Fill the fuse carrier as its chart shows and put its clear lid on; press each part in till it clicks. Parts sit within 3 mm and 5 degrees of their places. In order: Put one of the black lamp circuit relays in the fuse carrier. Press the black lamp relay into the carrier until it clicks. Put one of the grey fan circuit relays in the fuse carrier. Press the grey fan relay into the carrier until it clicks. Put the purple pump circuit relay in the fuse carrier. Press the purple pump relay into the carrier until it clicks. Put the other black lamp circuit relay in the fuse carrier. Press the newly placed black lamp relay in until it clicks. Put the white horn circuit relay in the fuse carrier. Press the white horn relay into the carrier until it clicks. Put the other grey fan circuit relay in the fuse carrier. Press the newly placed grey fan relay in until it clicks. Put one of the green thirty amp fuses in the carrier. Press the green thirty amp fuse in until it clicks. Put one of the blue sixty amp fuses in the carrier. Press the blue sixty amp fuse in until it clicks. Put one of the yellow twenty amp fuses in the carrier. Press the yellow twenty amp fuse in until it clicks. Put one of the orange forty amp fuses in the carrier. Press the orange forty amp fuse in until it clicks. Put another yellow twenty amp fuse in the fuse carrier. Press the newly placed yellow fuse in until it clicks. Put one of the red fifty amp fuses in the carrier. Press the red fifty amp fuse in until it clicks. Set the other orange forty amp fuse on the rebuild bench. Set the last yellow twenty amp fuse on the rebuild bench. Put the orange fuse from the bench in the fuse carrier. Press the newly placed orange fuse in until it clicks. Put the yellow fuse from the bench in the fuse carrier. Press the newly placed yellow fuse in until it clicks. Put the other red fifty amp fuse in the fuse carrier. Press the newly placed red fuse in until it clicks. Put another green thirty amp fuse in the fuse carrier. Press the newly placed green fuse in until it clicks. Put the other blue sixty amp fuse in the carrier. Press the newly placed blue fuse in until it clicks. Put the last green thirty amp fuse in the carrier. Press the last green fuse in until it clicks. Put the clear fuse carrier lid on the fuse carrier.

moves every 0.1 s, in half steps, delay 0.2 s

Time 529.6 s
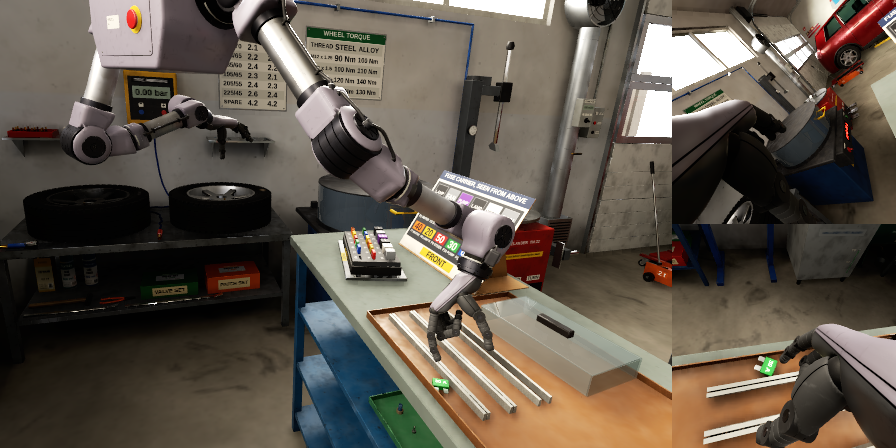C517 R566610420528586457409538516054t515500624i525593625m505543574r489540566l473537559e508519427 L416548614523588542438546437096t515512623i526395624m505394625r484394622l460398603e348537513

R500524502
R500516502
R499508496
R501504490
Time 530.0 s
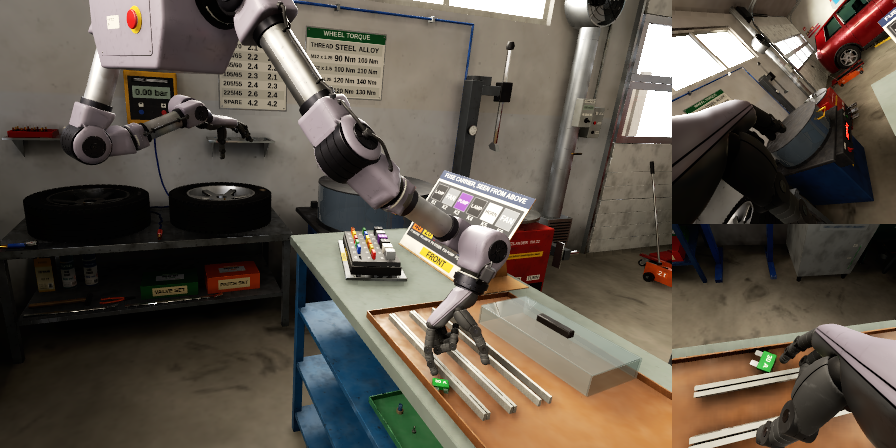C517 R565616421529586457409539516054t515500624i525593625m505543574r489540566l473537559e508523436 L416548614523588542438546437096t515512623i526395624m505394625r484394622l460398603e348537513

R497500482
R495500480
R495500479
R500498484
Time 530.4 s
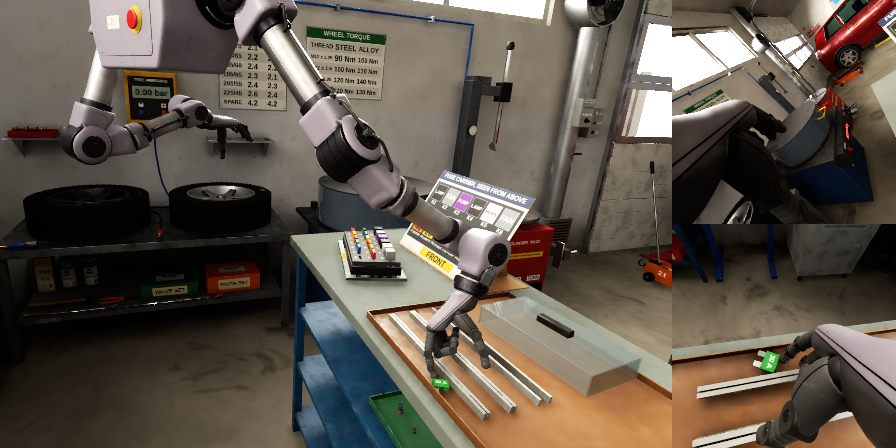C517 R565617418529586457409539516054t515500624i525593625m505543574r489540566l473537559e509523437 L416548614523588542438546437096t515512623i526395624m505394625r484394622l460398603e348537513

R501488490
R500474498
R500450500
R500438498
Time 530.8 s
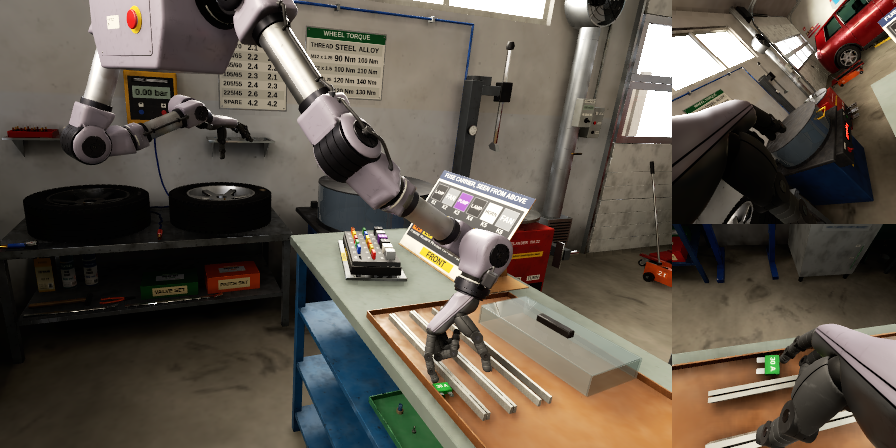C517 R565615416529586457409539516054t515500624i525593625m505543574r489540566l473537559e508522434 L416548614523588542438546437096t515512623i526395624m505394625r484394622l460398603e348537513

R499452496
hold
hold
hold
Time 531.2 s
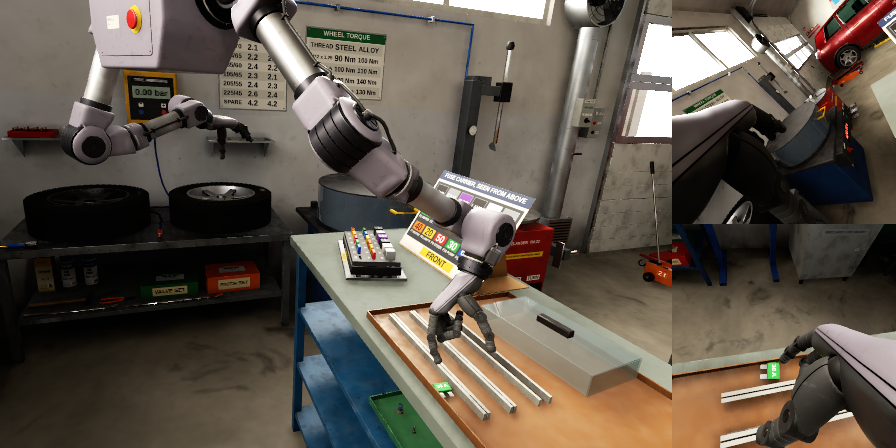C517 R564606415529585457409539516054t515500624i525593625m505543574r489540566l473537559e507516421 L416548614523588542438546437096t515512623i526395624m505394625r484394622l460398603e348537513

hold
B495492500
B488479499
B479465498
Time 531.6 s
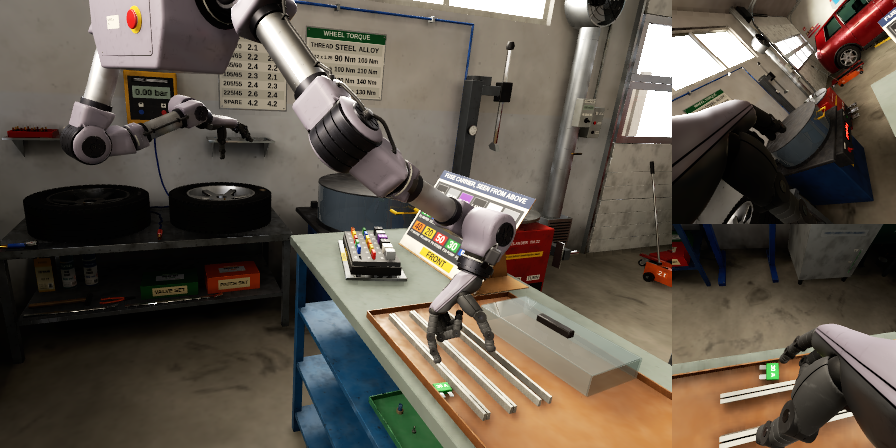C517 R564606416529586457409539516054t515500624i525593625m505543574r489540566l473537559e507515421 L416548614523588542438546437096t515512623i526395624m505394625r484394622l460398603e348537513

B473457497
B472454498
B474458498
B480467498
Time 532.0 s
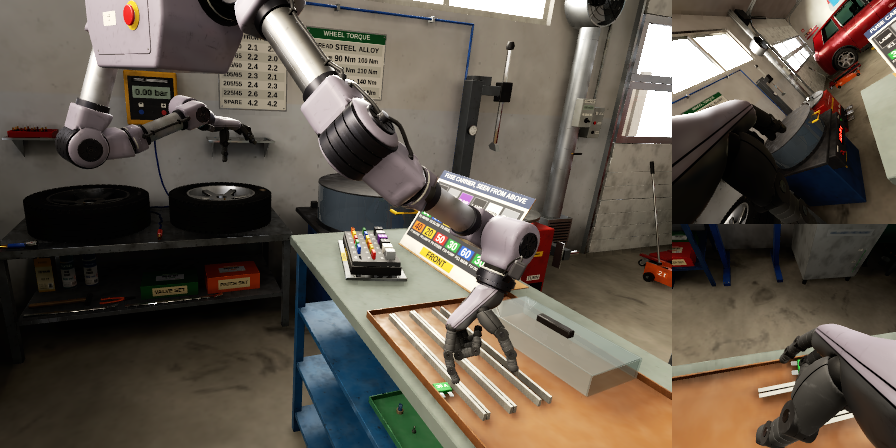C517 R570606399529586457409539516054t515500624i525593625m505543574r489540566l473537559e511515407 L422548598523588542437546437096t515512623i526395624m505394625r484394622l460398603e353537500

B489482499
hold
hold
hold
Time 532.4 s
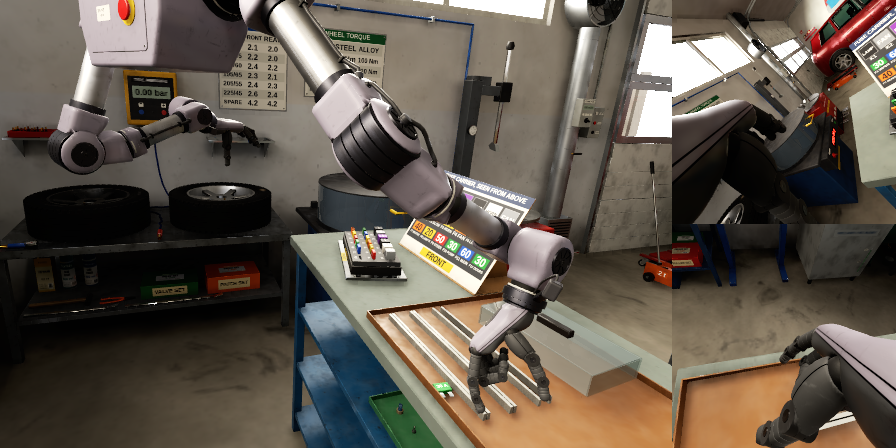C517 R575606385529586457409539517054t515500624i525593625m505543574r489540566l473537559e517515392 L428548585523588542437546437096t515512623i526395624m505394625r484394622l460398603e359537485

hold
hold
hold
R497500508510510501500t500504500i500497500
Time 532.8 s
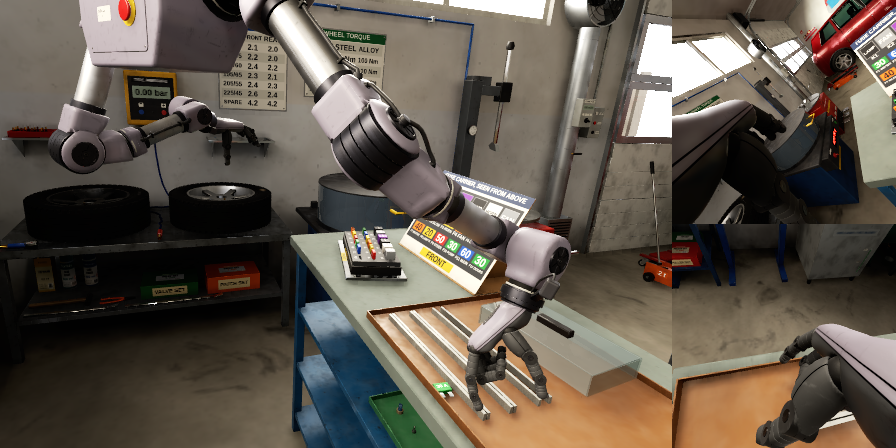C517 R574606386529586457409539517054t515500624i525593625m505543574r489540566l473537559e517515392 L427548586523588542437546437096t515512623i526395624m505394625r484394622l460398603e359537486

R492500517520522499500t500507496i499493496
R489500524528532498500t500510491i499490491
R486504526532540499500t500510487i499490488
R485506533538548498500t500510488i499491488
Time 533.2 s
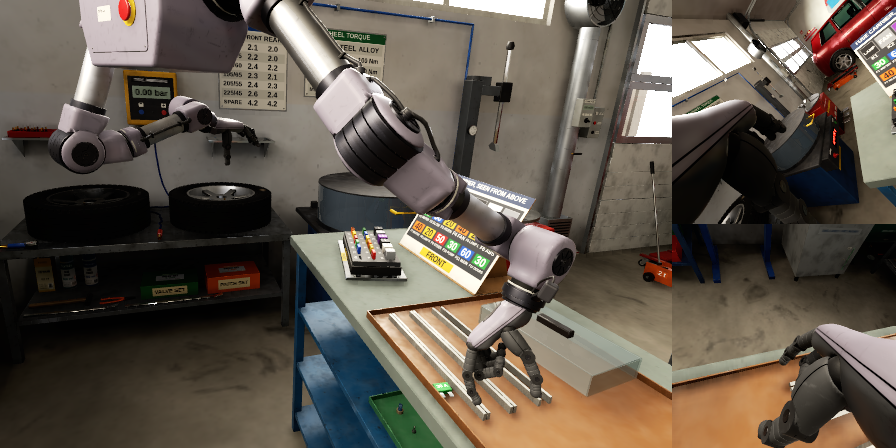C517 R573606389525589462412537528045t515505622i524587623m505543574r489540566l473537559e518513390 L427548586523588542437546437096t515512623i526395624m505394625r484394622l460398603e359537486

R483508535540554498500t500505498i500498500
R479510533540556498500t500509499i499492498m500500498r500500498l500501499
R479512533538556498500t500500498i500499498m500500501r500499500l500501500
R479512533536558497500t500500496i500499495m500500501
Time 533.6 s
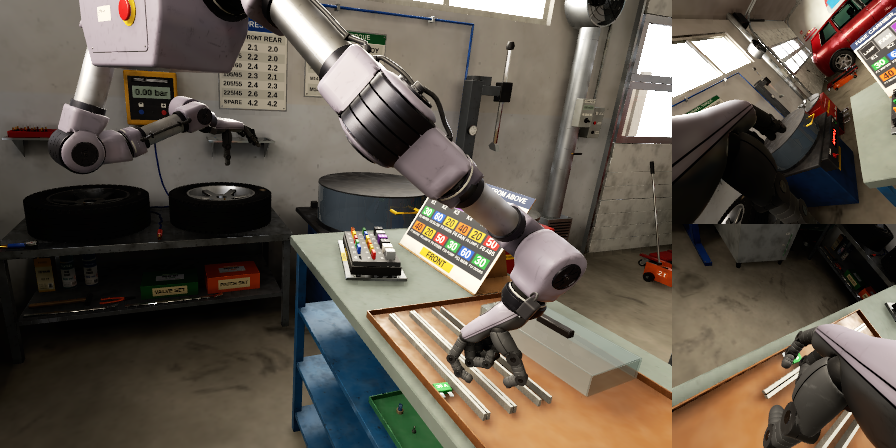C517 R569608396516596479428527565030t515516612i524578614m505543574r489540566l473537559e519506384 L427548586523588542437546437096t515512623i526395624m505394625r484394622l460398603e359537486

R479512533536560497500t500499498i500501498r500500501l500500501
R478514531532558497500
R480516529528554496500t500501500
R481516525522548497500
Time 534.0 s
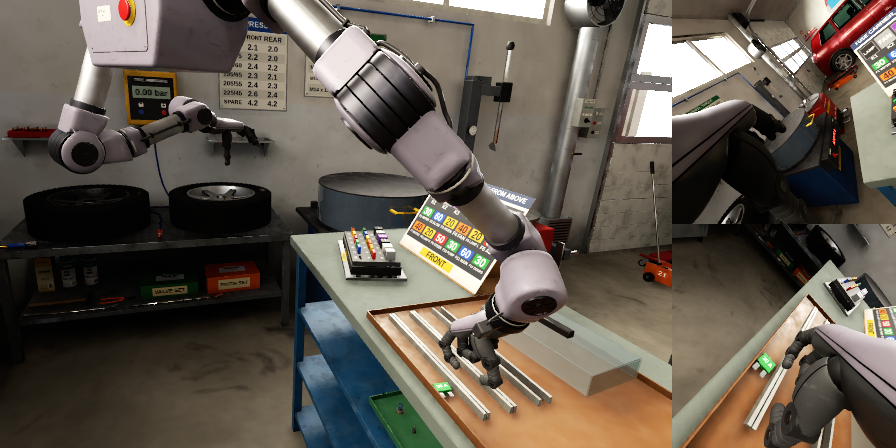C517 R565610404513599497461508592027t515518609i523575610m505543574r489540566l473538559e518501378 L427548586523588542437546437096t515512623i526395624m505394625r484394622l460398603e359537486

R484514518518540497500
R492508511510524499500
hold
hold
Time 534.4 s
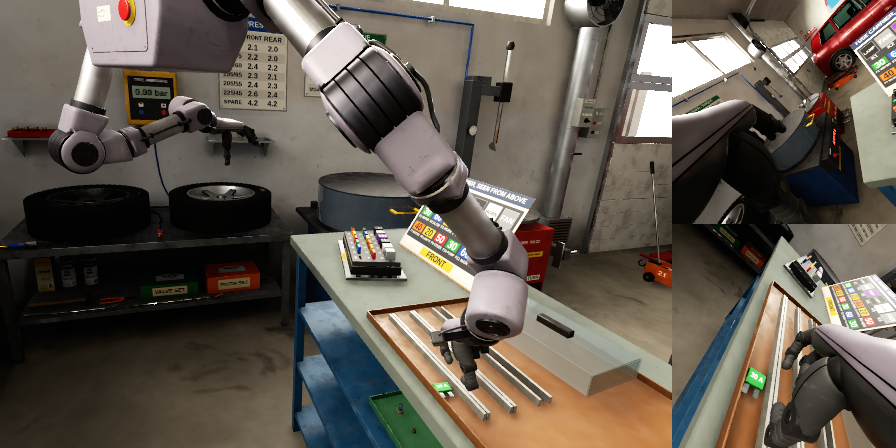C517 R562613409516599506492495600026t515518609i523575610m505543574r489540566l473538560e514501374 L427548586523588542437546437096t515512623i526395624m505394625r484394622l460398603e359537486

hold
R496518503502496500500
R495534507502494500500
R492544511
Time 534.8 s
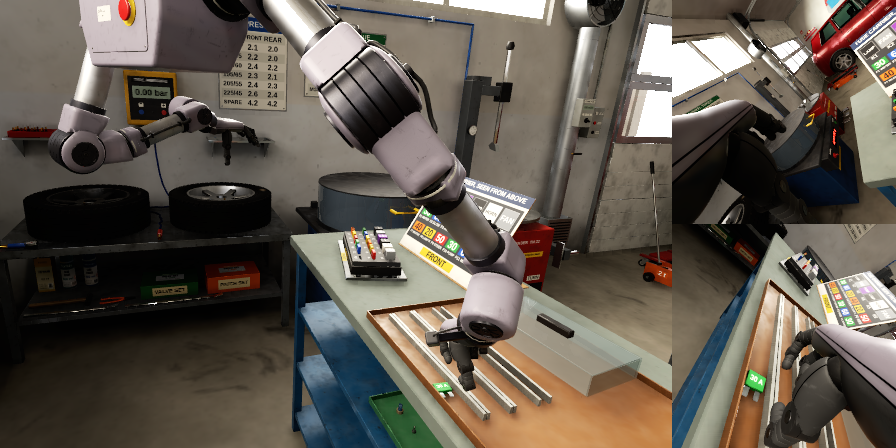C517 R562613409516599506493495600026t515518609i523575610m505543574r489540566l473538560e513501374 L427548586523588542437546437096t515512623i526395624m505394625r484394622l460398603e359537485

R493538509
R497532505
R496526503
R498520502
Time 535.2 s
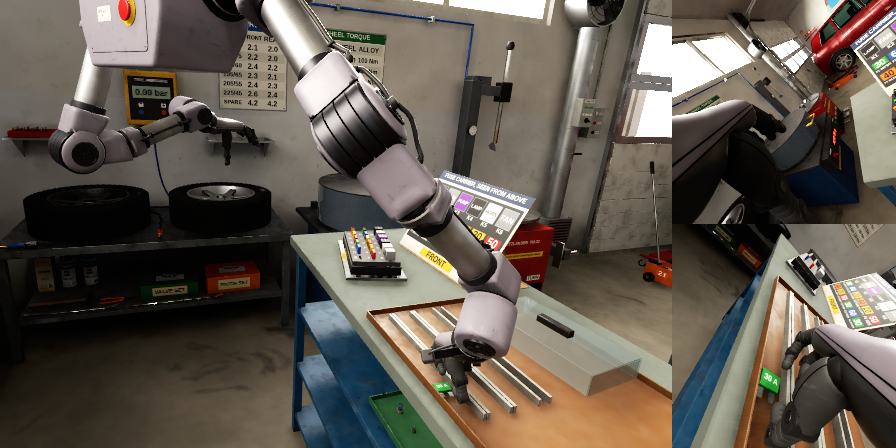C517 R560622411516598508491494599026t515518609i523575610m505543574r489540566l473538560e511510380 L427548586523588542437546437096t515512623i526395624m505394625r484394622l460398603e359537485

R500512500
R500506500
Rt500499501
hold
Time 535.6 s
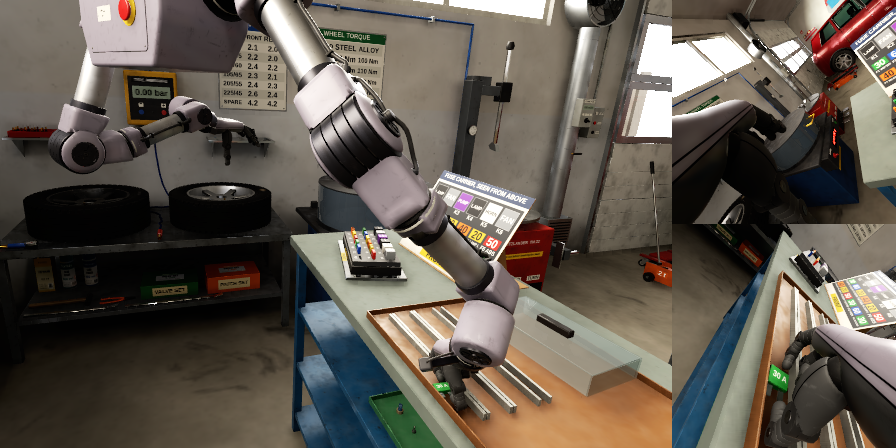C517 R560625411516598507490494599025t516519607i523575610m505543574r489540566l473538560e510514383 L428548586523588542437546437096t515512623i526395624m505394625r484394622l460398603e359537485

hold
Rt500503501i500497500
Rt500505501i500495500
hold
Ri500495500
R499504504502498500500i500495500
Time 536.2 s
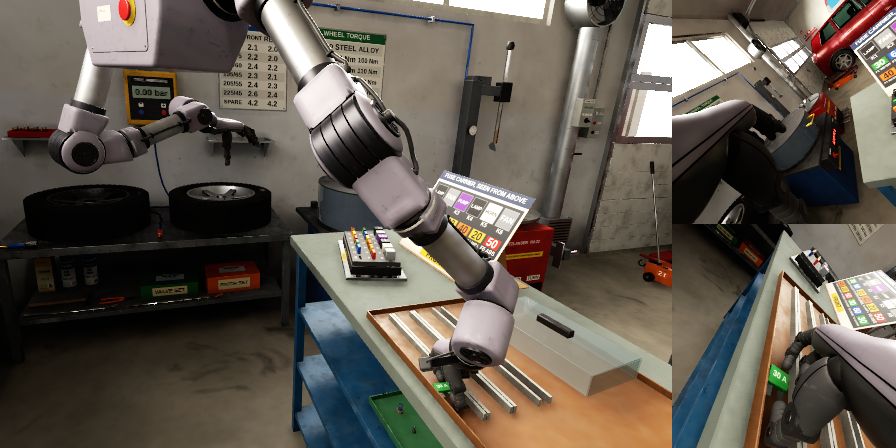C517 R560625411516598507490495599023t516520607i523573609m505543574r489540566l473538560e510514383 L428548586523588542437546437096t515512623i526395624m505394625r484394622l460398603e359537485

hold
R499504506502500500500t500503501i500498500
Rt500500501
Rt500503500i500497499m500500498r500500498l500500498
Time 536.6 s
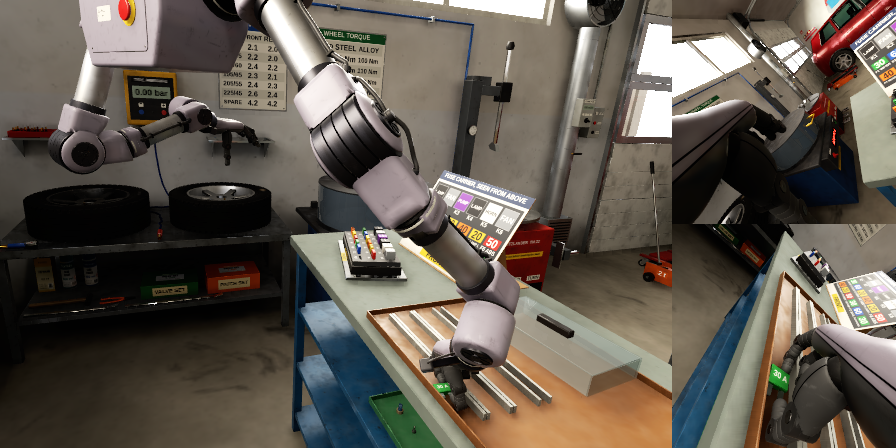C517 R560625410516598507490495599019t516522608i523567609m505543574r489540566l473538560e510514383 L428548586523588542437546437096t515512623i526395624m505394625r484394622l460398603e359537485

Rt500506499i499494498m500500497r500500497
Rm500500497l500500497
Rt501506499i500494498m500500497r500500497
R499502504t501503500i500497499m500500497r500500497l500500498
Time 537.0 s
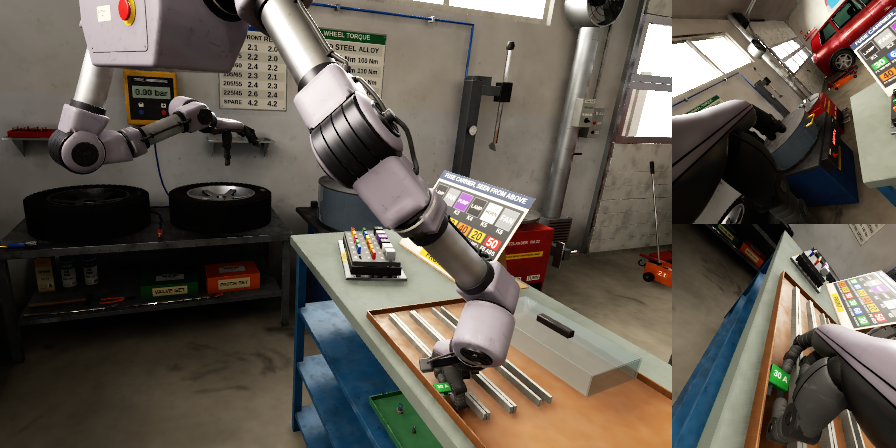C517 R560625410516598507490495599017t515523607i523566609m505543572r489540564l473538558e510514383 L428548586523588542437546437096t515512623i526395624m505394625r484394622l460398603e359537485

R499498504m500500497l500500498
R499490504m500500497r500501498l500500498
R499478504t501504499i500495499m500501498l500501498
R502464498
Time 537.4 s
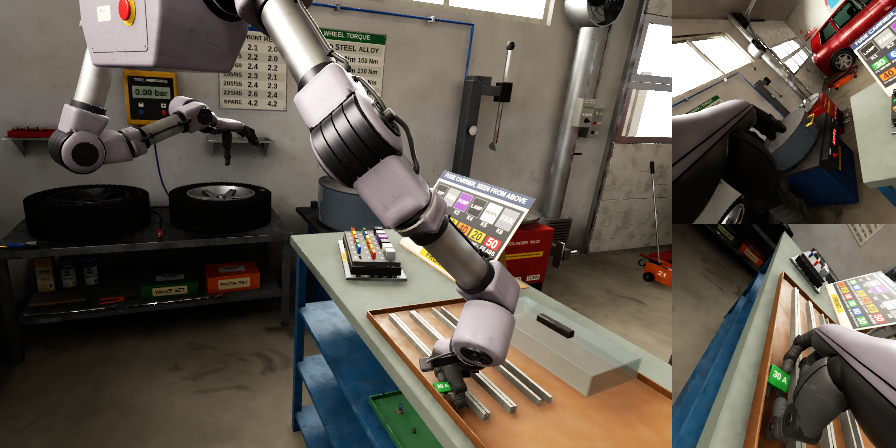C517 R560624411516598507490494599016t515524608i523566609m505543568r489540561l473538555e510513383 L427548586523588542437546437096t515512623i526395624m505394625r484394622l460398603e359537485

R502454498t500505498i499494498m500501498r500501498l500501498
R500460500t501503499i500496499m500500498
R498480502m500500499
R498494502t501503499
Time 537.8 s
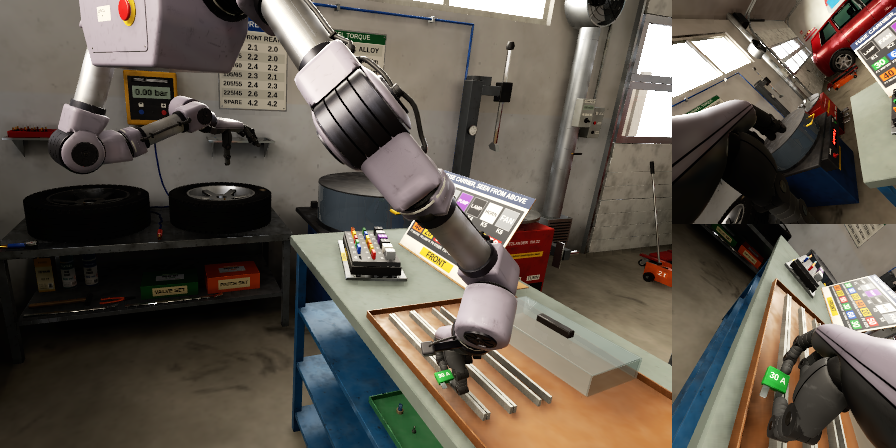C517 R560617411516598507490494599016t515524609i523565609m505545566r488542559l473539553e511506377 L427548586523588542437546437096t515512623i526395624m505394625r484394622l460398603e359537486

Ri500497499m500500501r500500501l500500501
hold
R500494516502496502500
R498482545503492506500
R497470575503486508500
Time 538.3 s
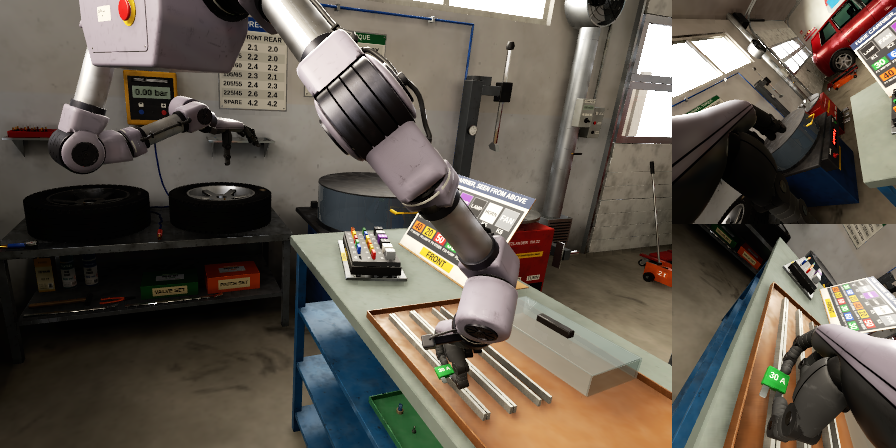C517 R560615411516598507490494599016t516524609i523565609m505544566r488542559l473539553e512503375 L427548586523588542437546437096t515512623i526395624m505394625r484394622l460398603e359537486

R495466594503484510500
R493468602505486507500
R489474607507488505500
R485482607507490503500
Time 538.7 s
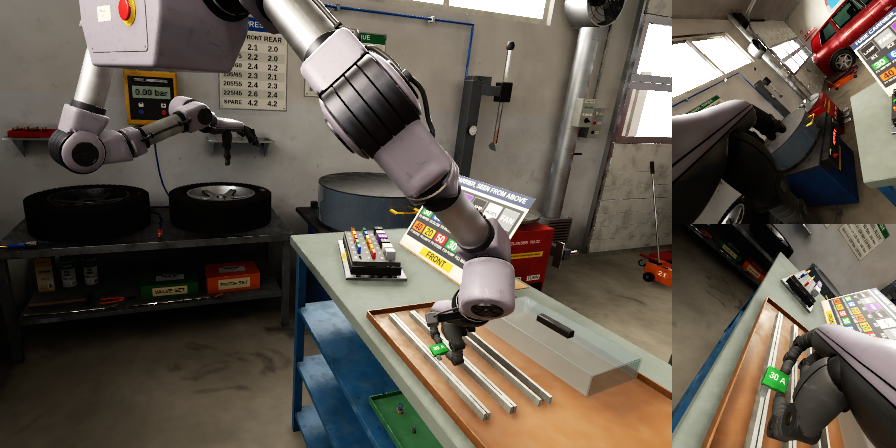C517 R559610424511599511482491598016t516524609i523565609m505544566r488542559l473539553e513503376 L427548586523588542437546437096t515512623i526395624m505394625r484394622l460398603e359537485

R482488610506492501500
R482494610506494499500
R480498610506496497500
R480502610m500500501
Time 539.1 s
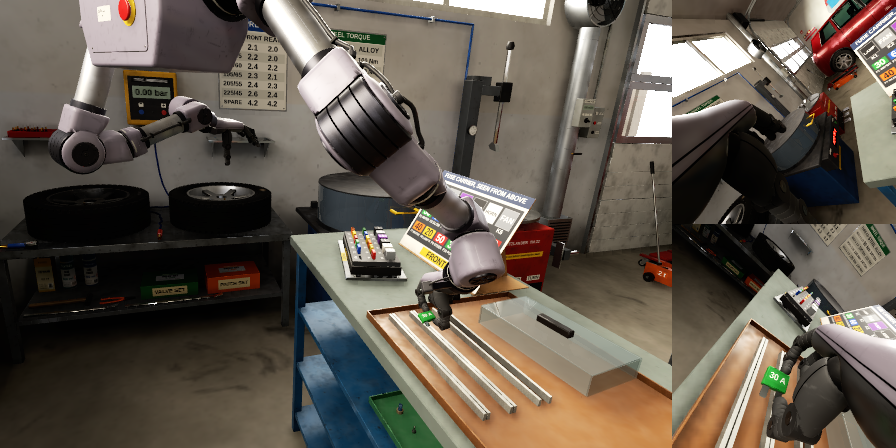C517 R556606446507599515475487596016t516524609i523565609m505544566r488542559l473539553e511510380 L427548586523588542437546437096t515512623i526395624m505394625r484394622l460398603e359537485

R477502608501500496500
R475504609
R473508609501502496500
R473512607499504496500
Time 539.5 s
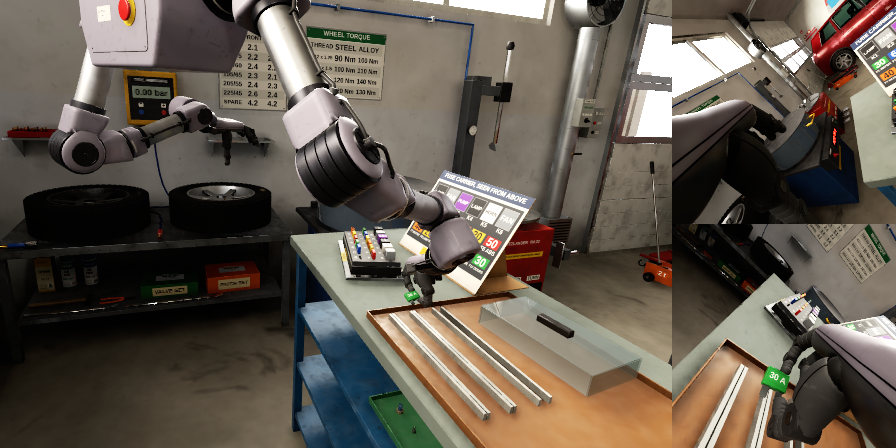C517 R552606468508598518473485595016t516524609i523565609m505544567r488542559l473539553e504523391 L427548586523588542437546437096t515512623i526395624m505394625r484394622l460398603e359537485

R471516607497506496500
R471518607495506497500i500496499
R471520603493506495500t500504498m500500499r500500499
R469522604491506495500t500505498i499495498m500500498r500500498l500500499
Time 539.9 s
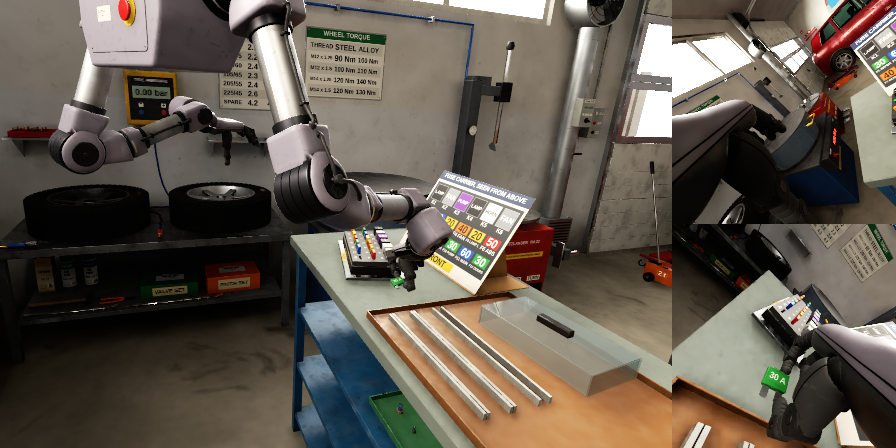C517 R547608491511598517475486596016t516524609i523565609m505544567r488542559l473539553e494536410 L427548586523588542437546437096t515512623i526395624m505394625r484394622l460398603e359537485

R469524595491506495500m500500497r500501498l500501498
R478530568491506495500t501506498i500494498r500501498
R489542536t501507497i499493497m500501498
R497546508l500500499
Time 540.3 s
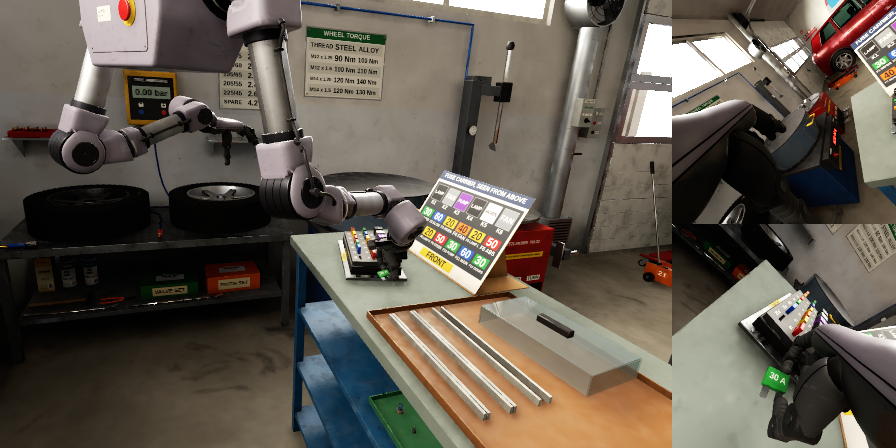C517 R541613511514598512479491597016t515524609i523565609m505544565r488542557l472539553e485542432 L427548586523588542437546437096t515512623i526395624m505394625r484394622l460398603e359537485

R502544498r500500499
R500536500
R500526500t501504498i500495498
R500514498t501502498i500497499m500499501r500500501l500500501
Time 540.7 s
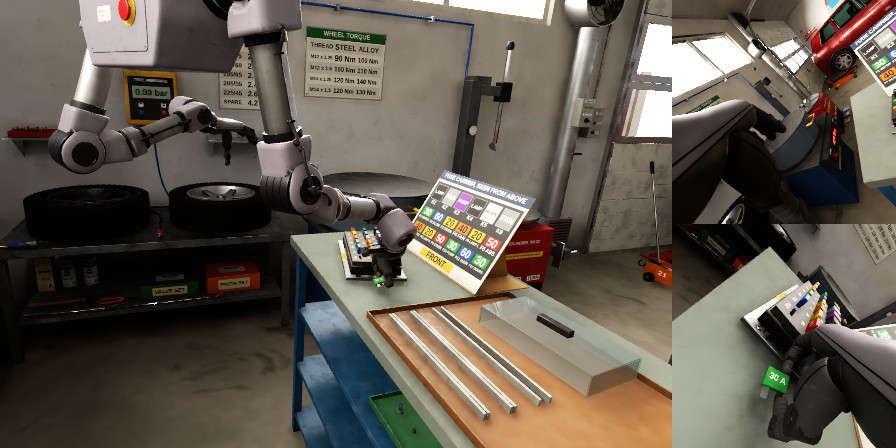C517 R539622515515598509480494598016t515524609i523565609m505545563r488543556l472540551e484541440 L427548586523588542437546437096t515512623i526395624m505394625r484394622l460398603e359537485

Rm500499502r500499502
R500504498t501503499r500499503l500499502
Ri500496499
Rt501504499i500495499r500501500
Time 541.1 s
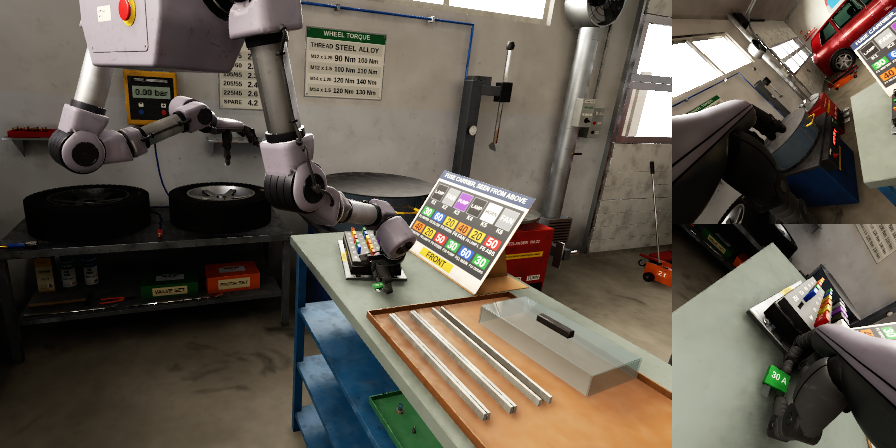C517 R539625516515598509480494598016t515525609i523565609m505545564r488543557l472540552e485541442 L427548586523588542437546437096t515512623i526395624m505394625r484394622l460398603e359537485

Rt501503499i500497499r500500499
Rt500500499i500502500m500499504r500499503l500499503
Rt500496500i501508501m500499507r500499505l500499505
Rt500494501i501509501m500499508r500499506
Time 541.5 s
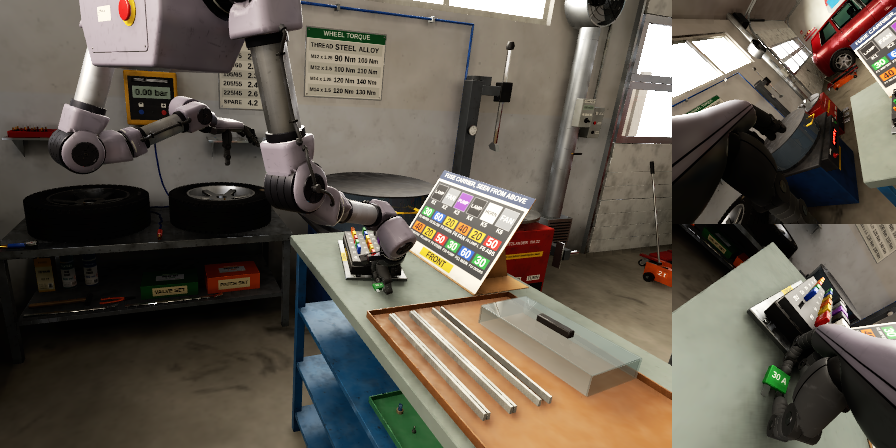C517 R540625515515598509480494598016t516524609i523565609m505544565r488542558l473539553e485541442 L427548586523588542437546437096t515512623i526395624m505394625r484394622l460398603e359537485

Rt500494501i501508500r500499505l500499504
Rt500495501
Rt500496500i500501500
Rt500498499
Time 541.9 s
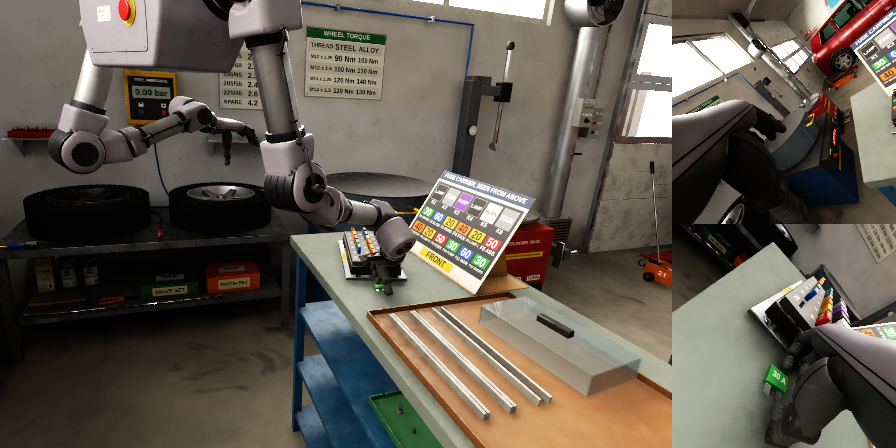C517 R539625515515598509480494598025t515519609i523574610m505543574r489540565l473538559e485541442 L427548586523588542437546437096t515512623i526395624m505394625r484394622l460398603e359537485

R498496500
R500486500
R500472500t500501500
R502460500t500502500
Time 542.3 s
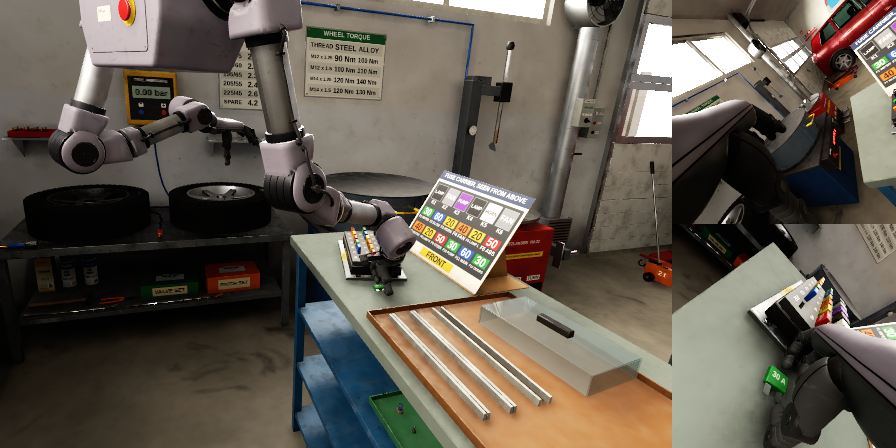C517 R539625515515598509480494598028t515516608i523575610m505543574r489540566l473537559e485541441 L427548586523588542437546437096t515512623i526395624m505394625r484394622l460398603e359537485

R501458492498504502500
R503464477495514505500
R502466459489524508500
R502460447485532508500
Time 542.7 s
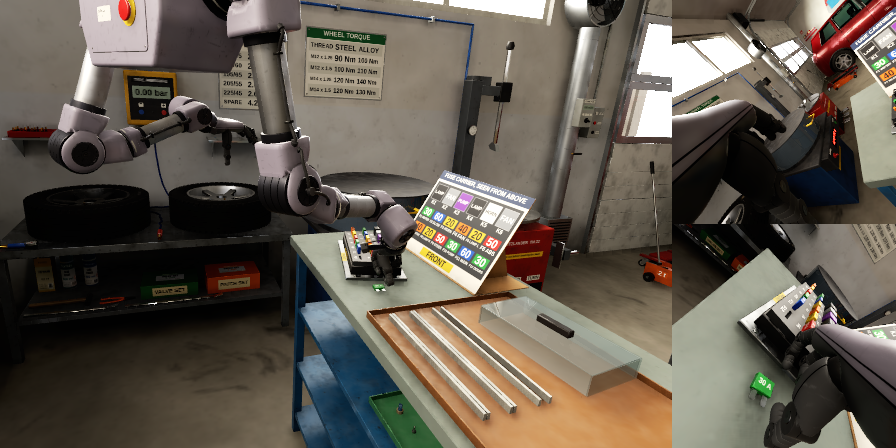C517 R539617514515599508482495598026t515518608i523575610m505543574r489540566l473537559e483542438 L427548586523588542437546437096t515512623i526395624m505394625r484394622l460398603e359537486

R503452437485540508500
R504448429483546509500
R503446425483550507500
R503444427482552505500
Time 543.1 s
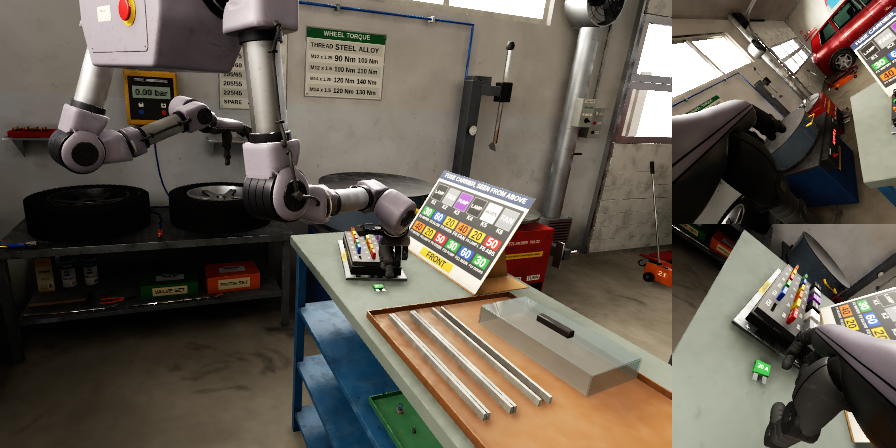C517 R540608502509599496507504600026t515518608i523574610m505543574r489540566l473537559e478542430 L427548586523588542437546437096t515512623i526395624m505394625r484394622l460398603e359537486

R500448433484548504500
R501456439486544502500
R502468455490532501500
hold
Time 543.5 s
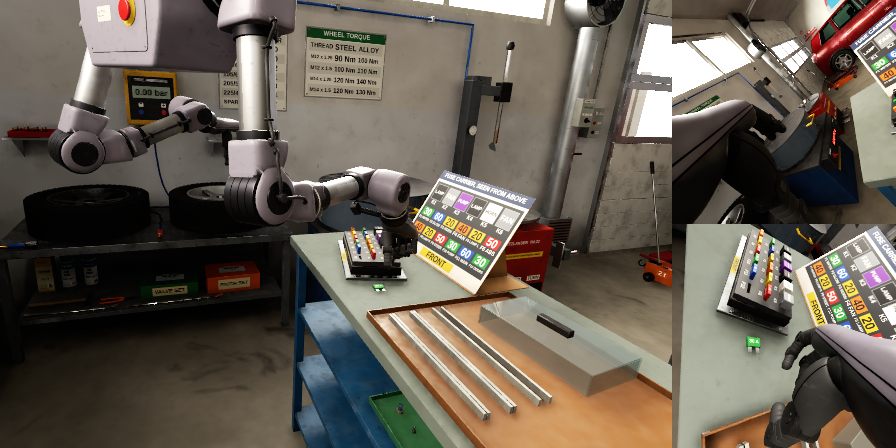C517 R540597488502598483540515590026t515518608i523574610m505543574r489540566l473537559e473541419 L427548586523588542437546437096t515512623i526395624m505394625r484394622l460398603e359537486

R499496496498504500500
hold
hold
B502502503
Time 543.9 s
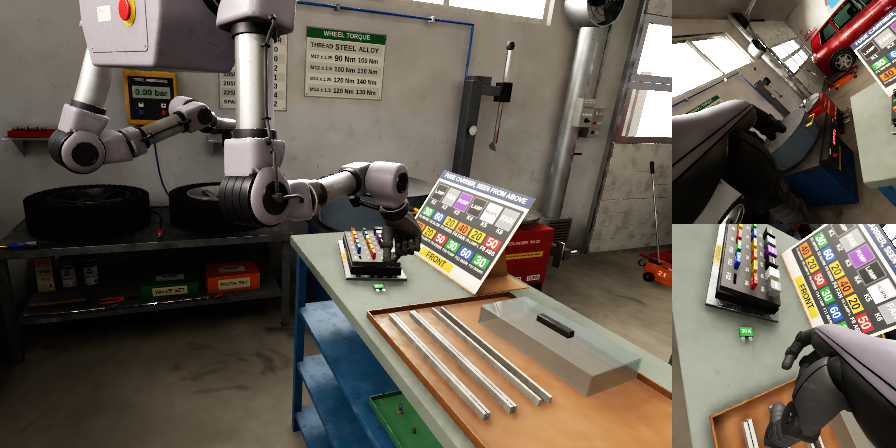C517 R540594483500598480549518585026t515518608i523574610m505543574r489540566l473537559e472541416 L427548586523588542437546437096t515512623i526395624m505394625r484394622l460398603e359537486

B508508513
B516517528
B524527544
B531535557
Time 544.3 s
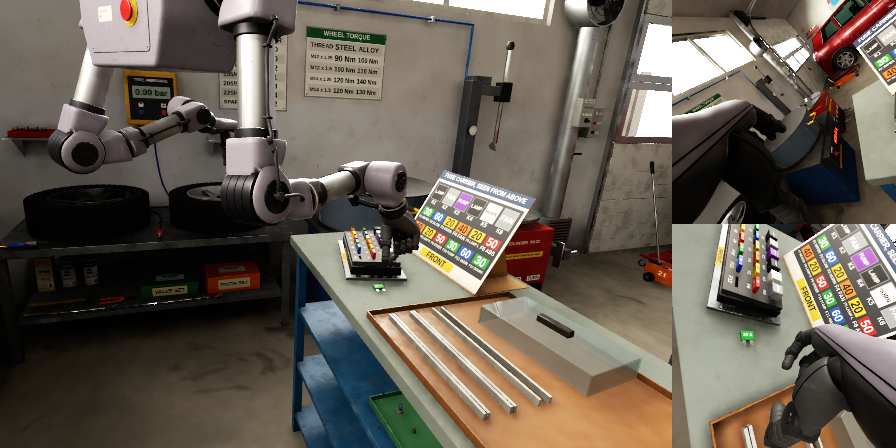C517 R539594488500598479547518586026t515518608i523574610m505543574r489540566l473537559e472541418 L424548588522588542439546436096t515512623i526395624m505394625r484394622l460398603e358537486

B536541566
B540545573
B541547577
B540547576
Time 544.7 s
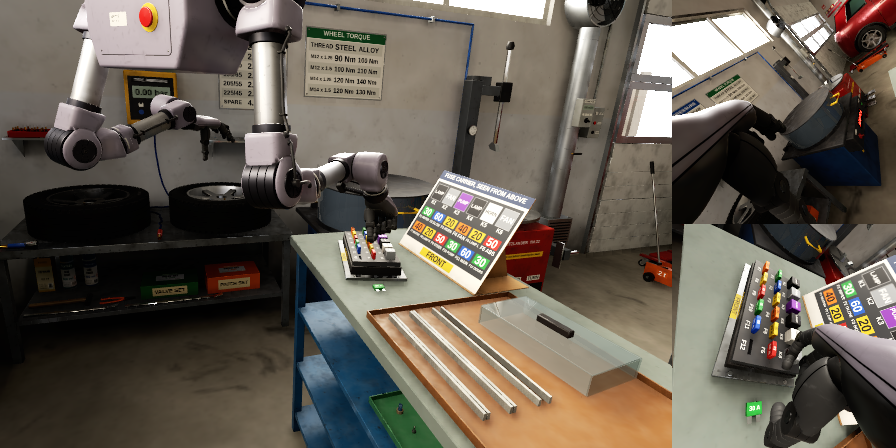C517 R529594527504598480532518593026t515518608i523574610m505543574r489540566l473537559e474541444 L399548607515588545450546427096t515512623i526395624m505394625r484394622l460398603e352537494

B539545574
B536541567
R502500498 B530534556
B524527544
